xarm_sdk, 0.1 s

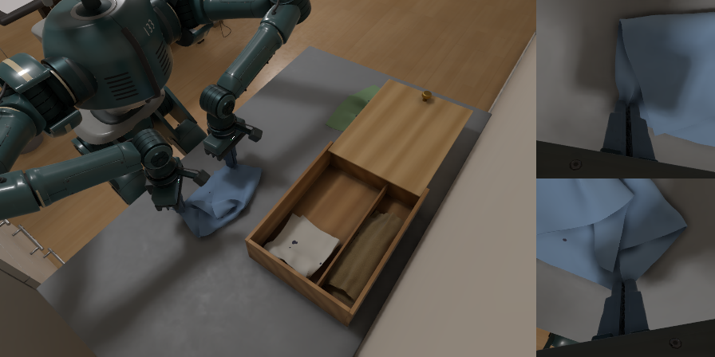R 359 -162 34, -1 0 -100, 65 -76 0, 2. L 355 23 14, 0 0 -100, 6 -100 0, 3. Base. Camera 833 -355 739, -40 43 -80, 79 62 -6
right.set_servo_cartesian([358.9, -161.5, 34.2, -179.8, 0.5, 40.5])
right.set_gripper_position(16)
left.set_servo_cartesian([354.8, 23.2, 13.9, -180.0, 0.1, 3.4])
left.set_gripper_position(20)
base.move(0.0, 0.0, 0.0)

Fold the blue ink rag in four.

right.set_servo_cartesian([359.9, -159.7, 45.9, -179.8, 0.5, 41.5])
right.set_gripper_position(7)
left.set_servo_cartesian([355.6, 23.9, 23.6, -179.7, 0.2, 2.1])
left.set_gripper_position(31)
